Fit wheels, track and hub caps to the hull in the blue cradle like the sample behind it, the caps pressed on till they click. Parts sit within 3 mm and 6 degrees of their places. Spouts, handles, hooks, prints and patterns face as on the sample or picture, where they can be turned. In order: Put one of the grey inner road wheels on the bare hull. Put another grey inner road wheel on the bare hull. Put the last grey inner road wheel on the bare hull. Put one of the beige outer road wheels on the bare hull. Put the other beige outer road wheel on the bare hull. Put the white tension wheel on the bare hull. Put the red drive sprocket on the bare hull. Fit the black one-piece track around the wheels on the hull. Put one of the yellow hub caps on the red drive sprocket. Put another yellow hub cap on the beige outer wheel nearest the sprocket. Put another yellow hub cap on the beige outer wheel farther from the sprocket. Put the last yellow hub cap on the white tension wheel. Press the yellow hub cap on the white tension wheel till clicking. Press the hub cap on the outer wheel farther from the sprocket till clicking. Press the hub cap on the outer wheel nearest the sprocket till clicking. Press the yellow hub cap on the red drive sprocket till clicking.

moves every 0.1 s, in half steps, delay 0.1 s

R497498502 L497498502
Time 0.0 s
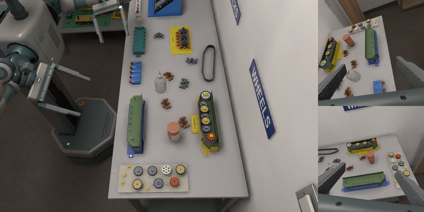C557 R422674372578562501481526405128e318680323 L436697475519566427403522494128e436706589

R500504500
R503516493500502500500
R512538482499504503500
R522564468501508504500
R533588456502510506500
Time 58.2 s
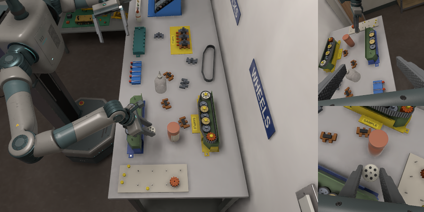C557 R476744377545588514530500405043e369690332 L436697475519566427403522494128e436705589

R440486637
R440494637
R439500638
R440502637
R442504633
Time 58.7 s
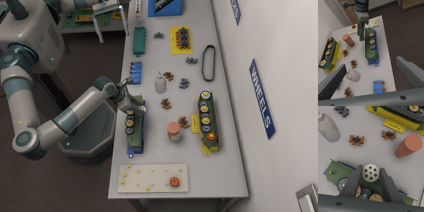C557 R465743405545588514530500405043e377689335 L436697475519566427403522494128e437705589

R446506621e567502542
R459514593e554502534
R473518560
R484520530
R492518513
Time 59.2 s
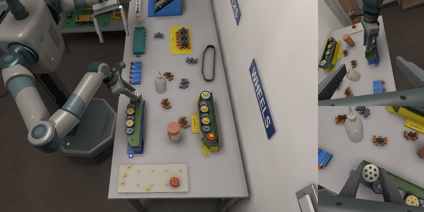C557 R456745424544589514530500405043e386689340 L436697476519566427403522494128e437705589

R496516505
R498514501
hold
hold
hold
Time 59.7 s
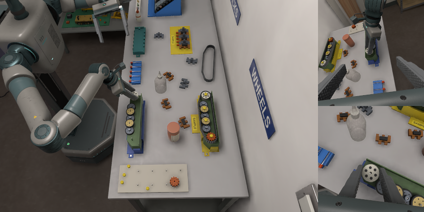C557 R456748426544589514530500405043e386691341 L436697475519566427403522494128e436705589

hold
R498508501
R498518501
R498526501
R498528501
R497522502
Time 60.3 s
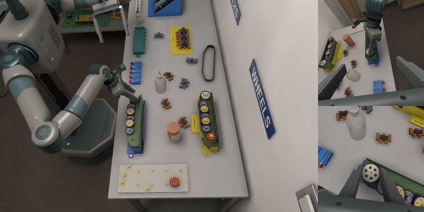C557 R456751426544589514530500405043e386693341 L436697475519566427403522494128e436705589

R497516502
hold
R498502501499500498511
hold
R498500501
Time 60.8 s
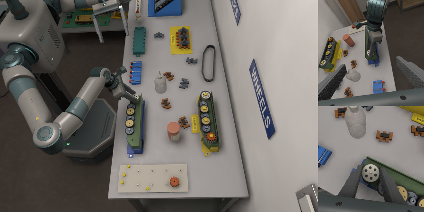C557 R456754426544589514530500405054e386695341 L436697475519566427403522494128e436705589

hold
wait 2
R498492501
R498484501
R498470501
R499460498
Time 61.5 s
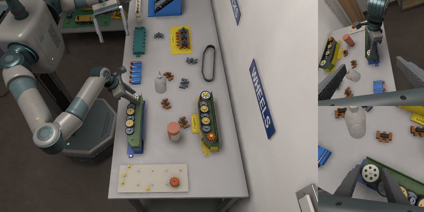C557 R456753425545588514530500405054e386694341 L436697475519566427403522494128e436705589

R509452477500502500500
R521452452500506500500e480470485
R536462420500510500500
R546476397500514500500
R550488382500514500500
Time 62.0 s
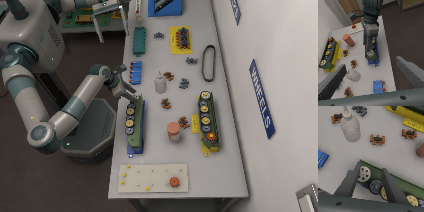C557 R459746419545588513528500404054e383690339 L436697476519566427403522494128e436705589

R555496374500516500500
R555502374500516500500
R556508375499516498500
R554512377499516498500e482504491
R554518377499516498500e486504493
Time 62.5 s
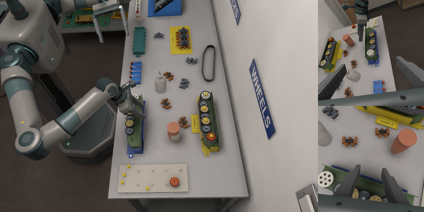C557 R470745394545589509517501402054e374691334 L436697475519566427403522494128e436705589

R554520377499516498500
R554524377499516498500
R553526378499516498500
R554528377499516498500
R554528379499516498500
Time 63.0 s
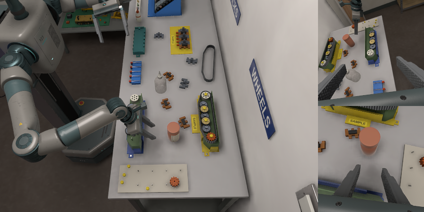C557 R483751366546589503505501400054e372693333 L436697475519566427403522494128e436705589

R554528379497516499500
R554528379497516499500
R554528379497516499500e546510525
R554528379499516498500
R554526379499516498500
